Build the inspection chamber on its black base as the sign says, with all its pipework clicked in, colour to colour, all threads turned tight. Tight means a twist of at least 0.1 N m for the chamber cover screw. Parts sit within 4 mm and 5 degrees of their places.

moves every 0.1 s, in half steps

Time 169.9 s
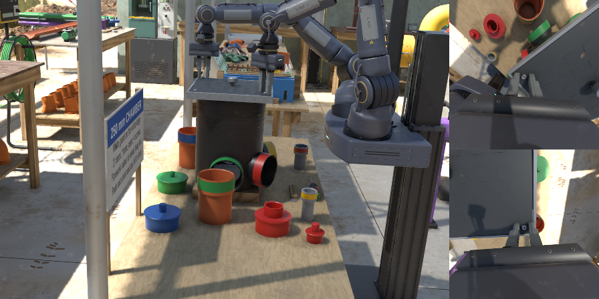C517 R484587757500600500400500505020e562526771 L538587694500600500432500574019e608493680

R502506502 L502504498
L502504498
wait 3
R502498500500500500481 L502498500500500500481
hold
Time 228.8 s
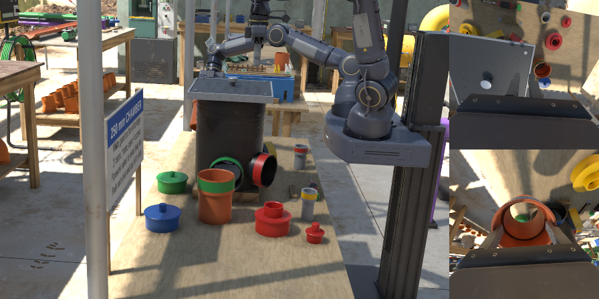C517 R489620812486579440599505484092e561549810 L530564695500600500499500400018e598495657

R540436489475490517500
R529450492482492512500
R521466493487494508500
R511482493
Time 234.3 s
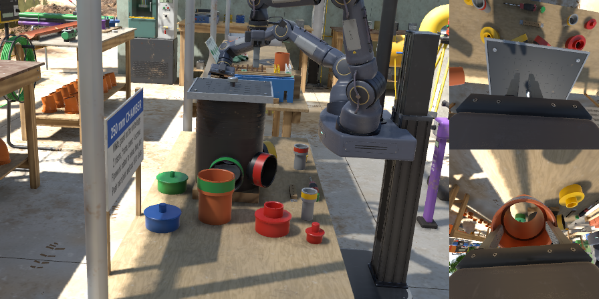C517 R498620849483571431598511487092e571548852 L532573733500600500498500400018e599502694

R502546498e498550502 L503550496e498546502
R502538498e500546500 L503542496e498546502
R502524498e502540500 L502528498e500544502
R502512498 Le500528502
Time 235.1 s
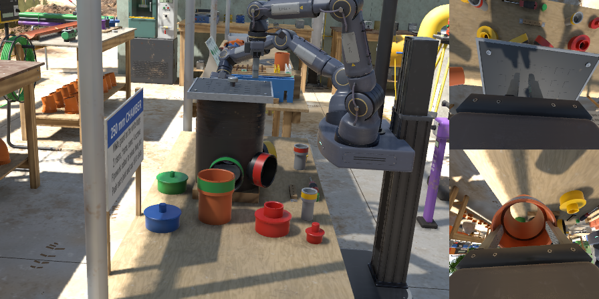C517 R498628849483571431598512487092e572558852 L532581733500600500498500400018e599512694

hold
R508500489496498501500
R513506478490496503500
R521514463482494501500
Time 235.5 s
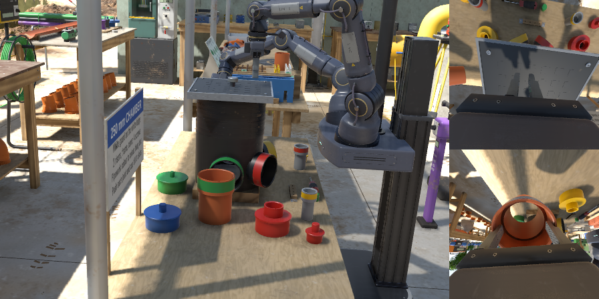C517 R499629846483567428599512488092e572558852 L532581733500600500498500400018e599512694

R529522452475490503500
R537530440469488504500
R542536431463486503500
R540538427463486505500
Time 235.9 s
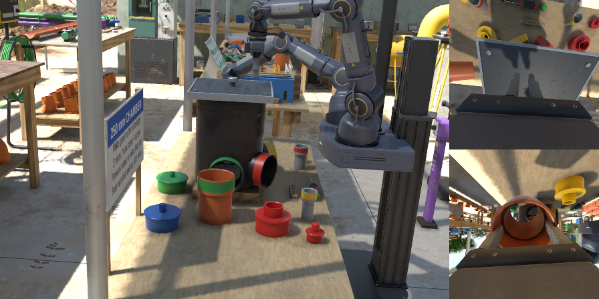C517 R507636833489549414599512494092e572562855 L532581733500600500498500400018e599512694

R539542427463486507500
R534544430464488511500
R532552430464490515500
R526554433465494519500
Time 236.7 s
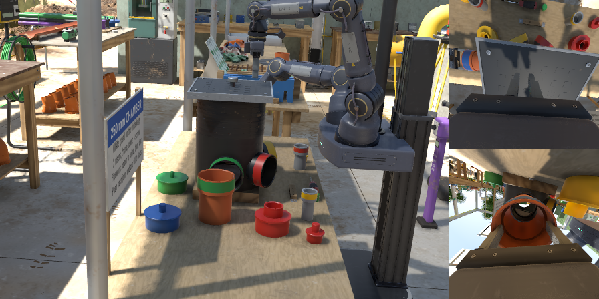C517 R516657808493504400595532495092e569592859 L532581733500600500498500400018e599512694

R508522473489500509500
R504510484493500505500
R503502494
hold
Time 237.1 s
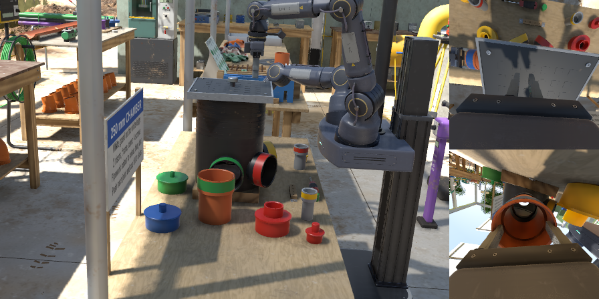C517 R516660805493500400593535494092e569598859 L532581733500600500498500400018e599512694

hold
hold
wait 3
R501496490498498500500
R501494482
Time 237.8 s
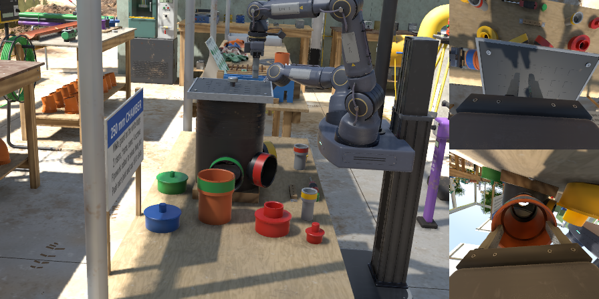C517 R516660804494500400594535494092e568598858 L532581733500600500498500400018e599512694

R501494476
R501494478
R501496480
R501496482
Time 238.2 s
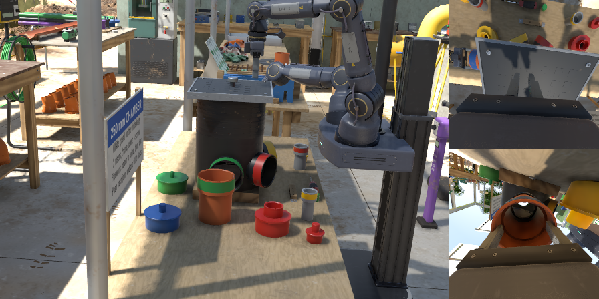C517 R516659800494500400594535494092e567597857 L532581733500600500498500400018e599512694

R500498488
R501498492
hold
hold
hold
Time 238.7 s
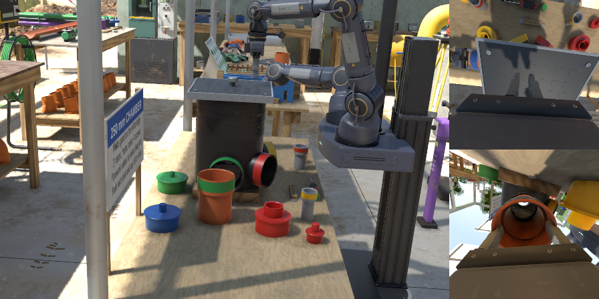C517 R516659799494500400594535495092e567597857 L532581733500600500498500400018e599512694

R500498486
R500498470
R498496457
R498496455
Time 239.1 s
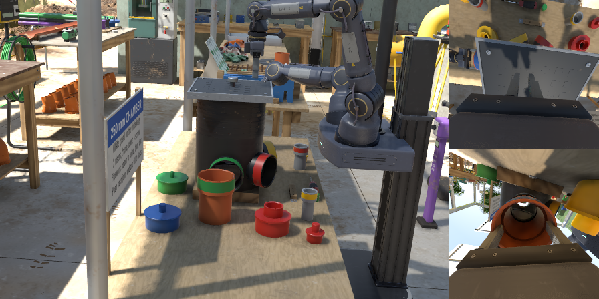C517 R516659793494500400594535494092e566596856 L532581733500600500498500400018e599512694

R500496456498498500500
R502496460
R502494458
R503494450498496500500
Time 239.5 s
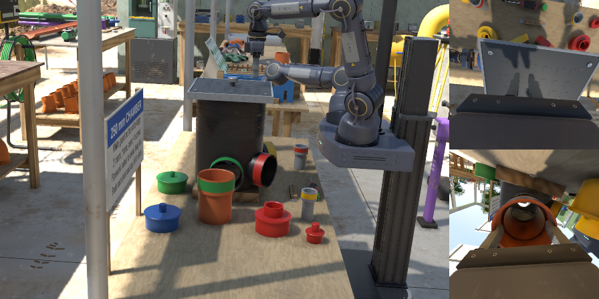C517 R515659790493500400594535494091e565596855 L532581734500600499497499400018e599512694

R503494450
hold
hold
R502494458498496500500
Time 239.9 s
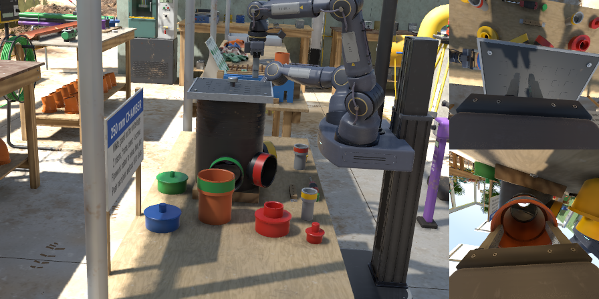C517 R516659789493500400594535494091e565596854 L532581733500600499497499400018e599512694

R502494460
R502496470
R500496484
R501498494500498500500
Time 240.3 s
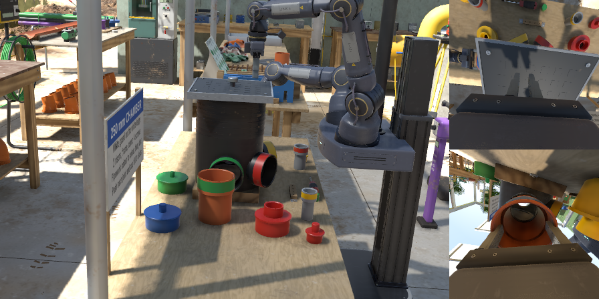C517 R516659789494499400594535494091e565596854 L532581732500600500498500400018e599512693

R502498502
R499498504
hold
R500498502
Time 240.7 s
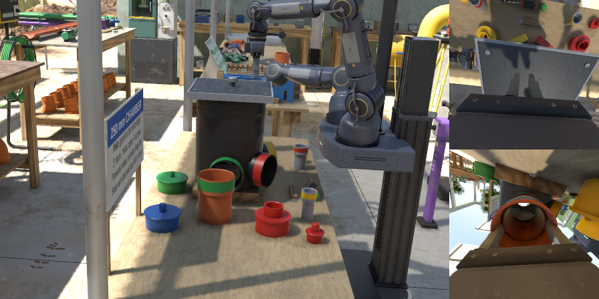C517 R516659789494499400594535494091e565596854 L532581732500600500498500400018e599512694

hold
R499498504502498500490
R499498504502498500490
R501498504502498500490
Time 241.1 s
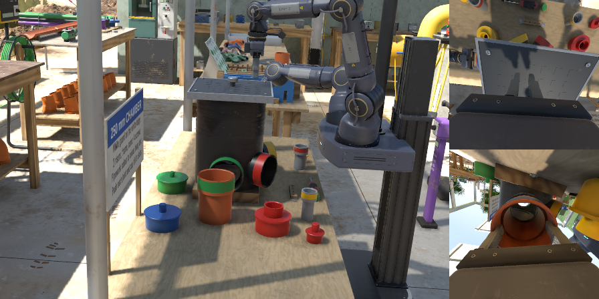C517 R516659789494499400594535494092e565596854 L532581732500600500498500400018e599512694

hold
hold
R502498502500498500488
hold
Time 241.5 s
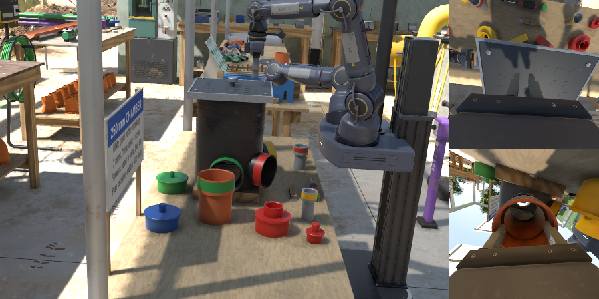C517 R515659790494500400594535495081e565596854 L532581733500600500498500400018e599512694

hold
hold
hold
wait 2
R502500516 L501486496500498500540
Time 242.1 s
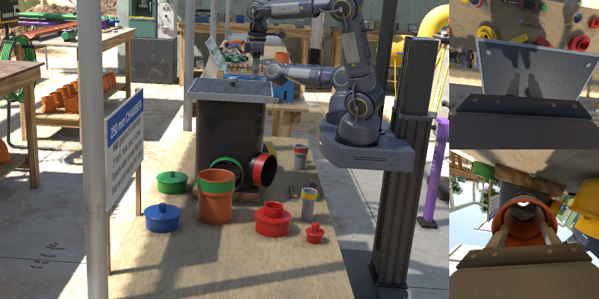C517 R516659790495500400594535495070e565596854 L532581732500600500498500400018e599512694

R504500533 L499476490500494500540
R505498549 L495476479500484500540
R509496554502500500500 L491486464498474498540
R516492543510498503500e507476511 L483488449498464498540
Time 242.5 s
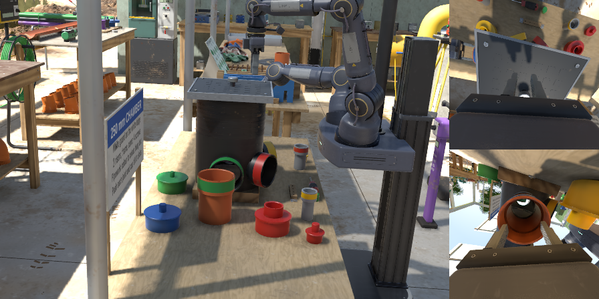C517 R517659800495501400594535495070e567597857 L530577727501600499511499401035e600512693

R528486528516494504500 L477488434498454498539
R546478517525490508500 L473484421498444498500
R560474516535488509500 L471484415497438495500
R576464523545486512500 L470484411497436495500
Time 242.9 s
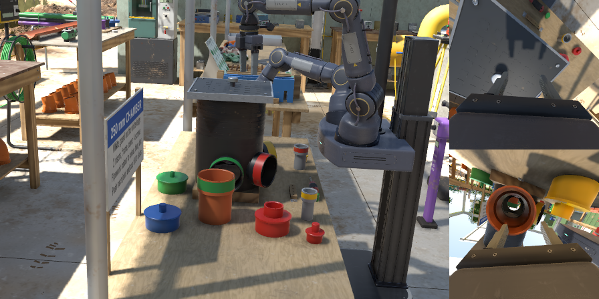C517 R526655805501520402591539509070e570581859 L524574712504600499549497413067e598513692

R587460526551484513500 L469488415496438497500
R593456531554482516500 L469496415496436497500
R589458529552482515500 L471508421496436499500
R579460527547482513500 L471522421498436500500
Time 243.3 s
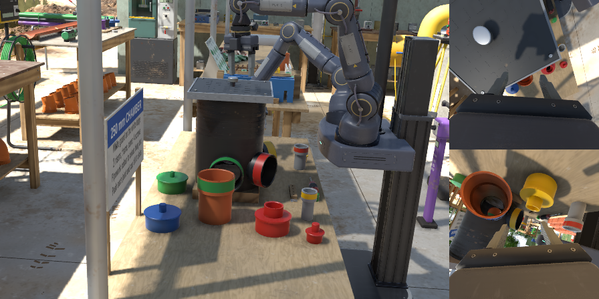C517 R544646811507555417585541534070e580551856 L517574695506600499583494444067e592515691

R567466524539486509500 L470534425498436500500
R546476517527490506500 L471548429498436500500
R533482513520492505500 L471564433496434501500
R517492506510494501500 L474576438495438503500e465522501
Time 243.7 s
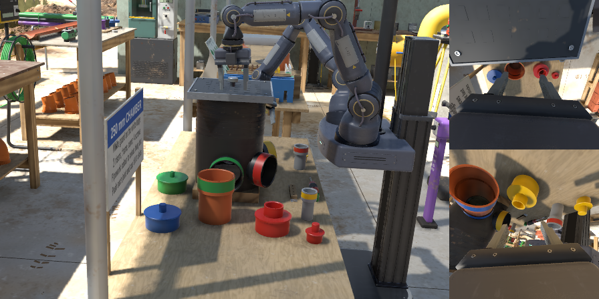C517 R553642814509569429580537547070e589536850 L511585681507600501599493486067e585519690

R508496503504498501500 L474590442497438504500
L474602442497436506500
L475606446497438506500
R502500498 L477608448497440506500
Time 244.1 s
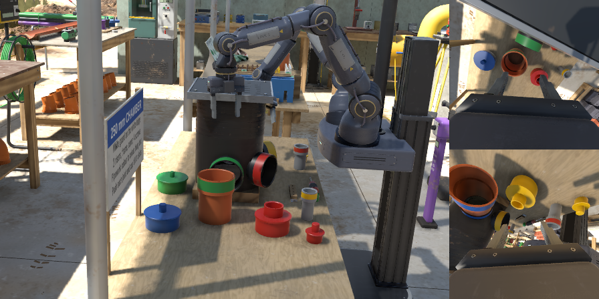C517 R553642814510570429580537547070e590535850 L505606669504600501595496531067e577525689

L479606451497442506500
L482594457497448504500
L485576466497458504500
L487554474497470504500
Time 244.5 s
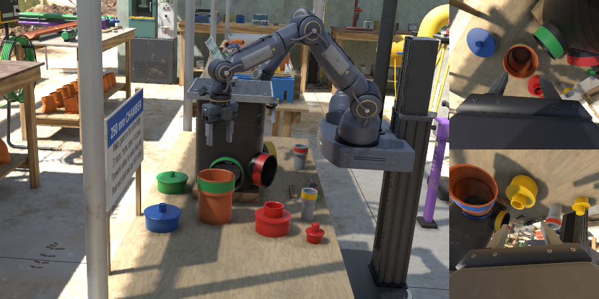C517 R553642814510570429580537547070e590535850 L501625661501600500579499562067e568533687

L494536485499482504500
L499516494500492502500
L502506498
hold
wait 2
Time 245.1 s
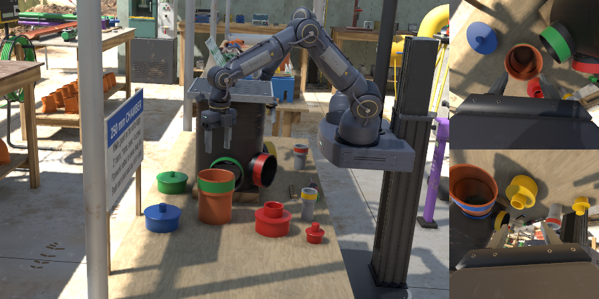C517 R553642814510570429580537547070e590535850 L501629659500600500575500566067e566536687

hold
hold
hold
R502498502
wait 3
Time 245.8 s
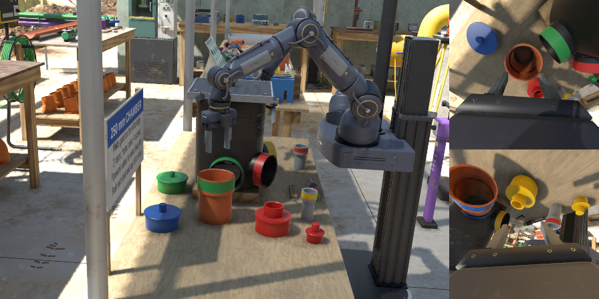C517 R553642815510570429580537547070e590535850 L501629659500600500575500566067e566535687

L502514498e489510507
L500532498
L500554498
L500566498
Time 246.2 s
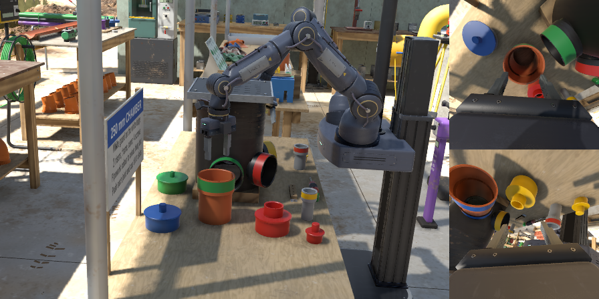C517 R553642815510570429580537547070e590535850 L500636659500600500575500566067e563538687

L500572498
L500568500
L502560500
L502556500
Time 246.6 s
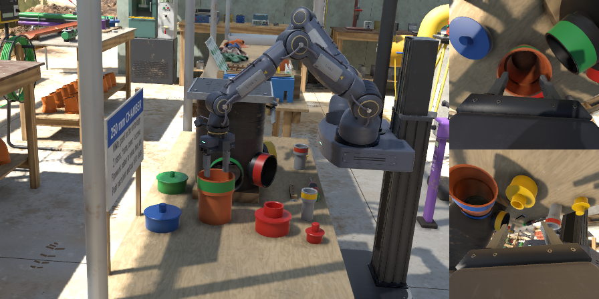C517 R553642815510570429580537547070e590535850 L500650659500600500575500566067e558545686

L502544498
L502530500
L502514500
L502504500
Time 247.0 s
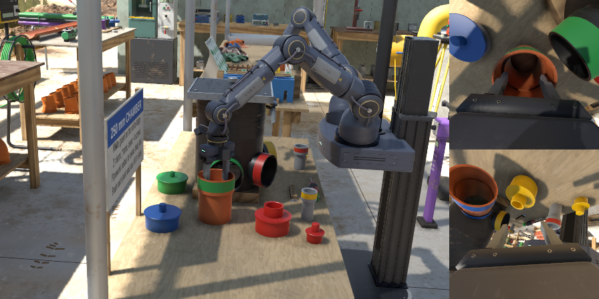C517 R553642815510570429580537547070e590535850 L500656659500600500575500566067e556549685

hold
hold
hold
L502498500500500500526
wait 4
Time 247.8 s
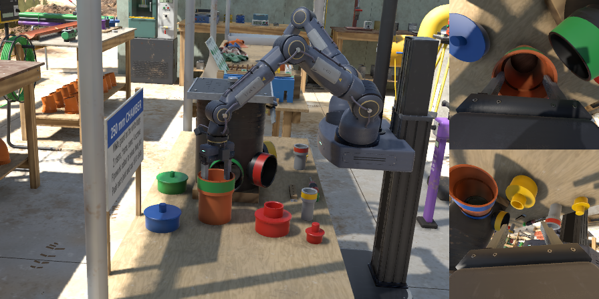C517 R553642815510570429580537547070e590535850 L500656659500600500575500566089e556549685

hold
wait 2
L502482498
L502464498
L508440499
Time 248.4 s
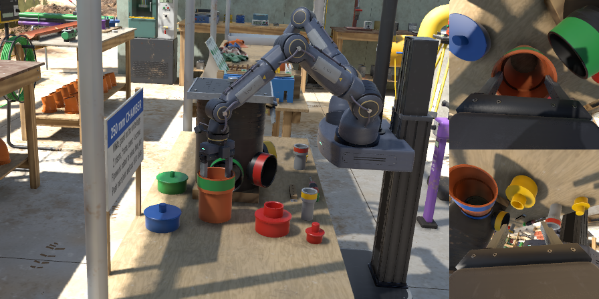C517 R553642815510570429580537547070e590535850 L500653659500600500575500566091e557547685

L518426501
L536414499e543440510
L549408497
L555406496
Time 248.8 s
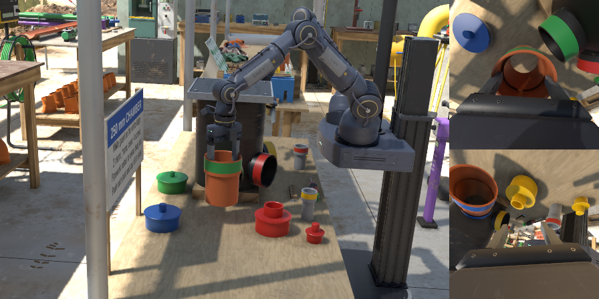C517 R553642815510570429580537547070e590535850 L507637658500600500575500566091e566535687

L557406496
L557404496
L555406496
L549416497
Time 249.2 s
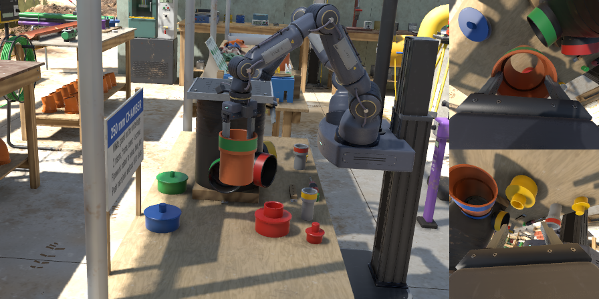C517 R553642815510570429580537547070e590535850 L518618658500600500575500566091e581523686

L543430498
L533446498
L523462497
L512480498
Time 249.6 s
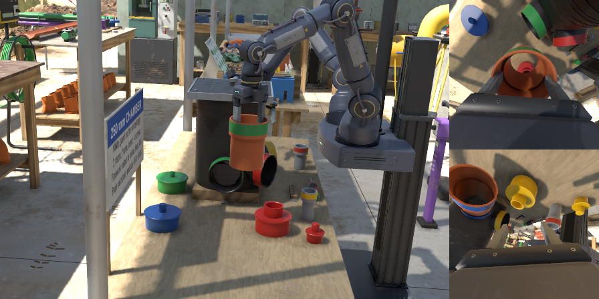C517 R553642815510570429580537547070e590535850 L524607657500600500575500566091e591517685

hold
hold
hold
L502496500
B500501499
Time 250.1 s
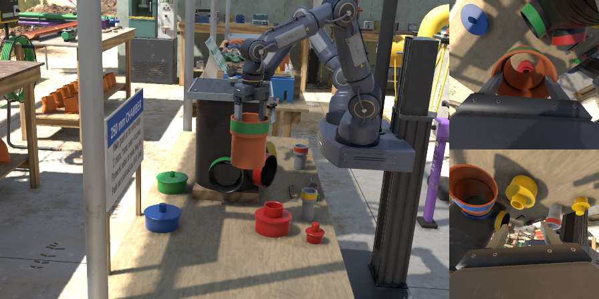C517 R553642815510570429580537547070e590535850 L525606657500600500575500566091e592517685

B499503498
B498505497
B498506496
R502500498 B498507496
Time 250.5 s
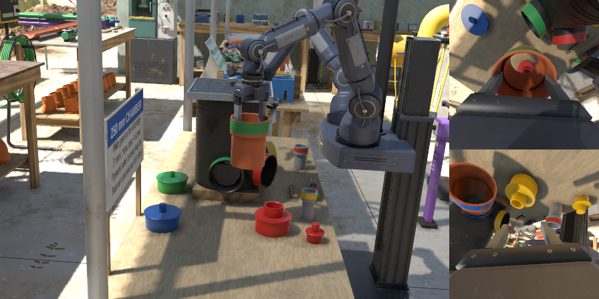C517 R554642813509570429581537546070e591535849 L525606656500600500576500565091e592517684

B497508495
B497508494
B497509493
R502498500 B497510494
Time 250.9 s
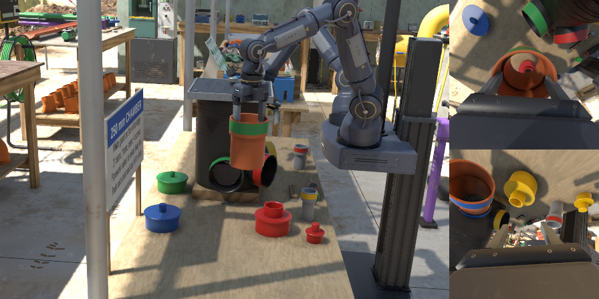C517 R556642811508570429581537545070e593535846 L524606655500600500577500564091e591517681

B496511494
B496510493
B496510493
B497510493
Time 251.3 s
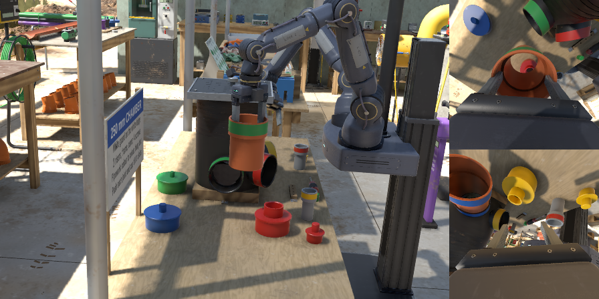C517 R559642809507570429582537544070e596535843 L523606653500600500578500562091e591517678

B497510494
B497509494
B497507495
B498506496
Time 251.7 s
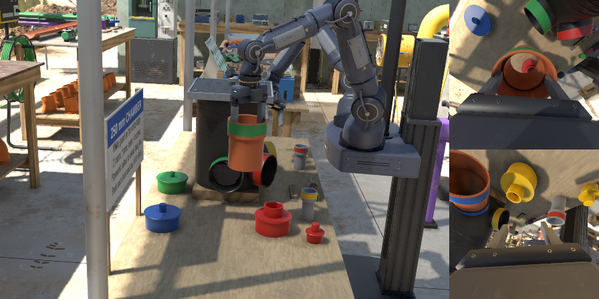C517 R561642806505570429583537542070e599535840 L523606651500600500579500561091e591517675

B499505497
B499504498
hold
B499501499
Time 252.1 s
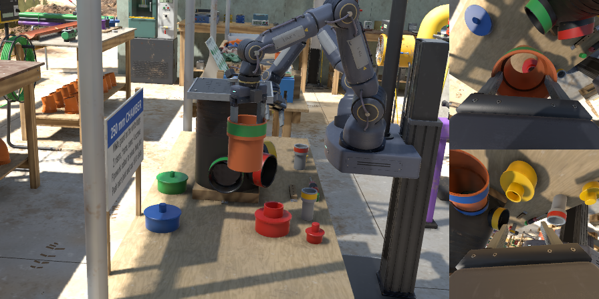C517 R561642805505570429583537542070e599535838 L522606650500600500579500561091e591517674

B500501499
B499503498
B499504498
B498505496
